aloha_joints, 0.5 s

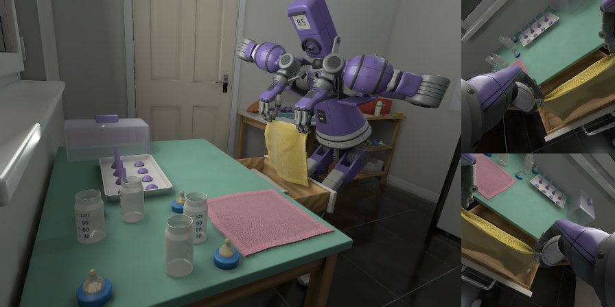R joints 141 8 -98 113 -99 84 -75, 410 93 956, -19 0 -98, 98 1 -19, 1, tips 17 42 122, 21 59 125, 4 59 125, -13 54 122. L joints 108 84 -64 134 77 -83 51, 408 285 956, -19 0 -98, -98 -2 19, 0, tips 17 -42 123, 24 -59 126, 4 -56 125, -12 -51 122. Torso joints 356. Base. Camera 1076 985 1142, -46 -84 -30, -89 46 7
[1.878, 1.460, -1.120, 2.343, 1.342, -1.453, 0.893, 0.00, 0.017, -0.042, 0.123, 0.024, -0.059, 0.126, 0.004, -0.056, 0.125, -0.012, -0.051, 0.122, 2.468, 0.134, -1.715, 1.964, -1.731, 1.463, -1.303, 0.02, 0.017, 0.042, 0.122, 0.021, 0.059, 0.125, 0.004, 0.059, 0.125, -0.013, 0.054, 0.122, 0.356, 0.000, 0.000, 0.000]

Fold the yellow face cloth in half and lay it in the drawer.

[1.782, 1.537, -1.176, 2.426, 1.258, -1.349, 0.934, 0.00, 0.019, -0.068, 0.110, 0.020, -0.040, 0.118, 0.005, -0.048, 0.121, -0.012, -0.051, 0.122, 2.411, 0.107, -1.767, 2.040, -1.801, 1.449, -1.190, 0.00, 0.019, 0.066, 0.110, 0.020, 0.042, 0.118, 0.004, 0.049, 0.121, -0.013, 0.053, 0.122, 0.356, 0.000, 0.000, 0.000]
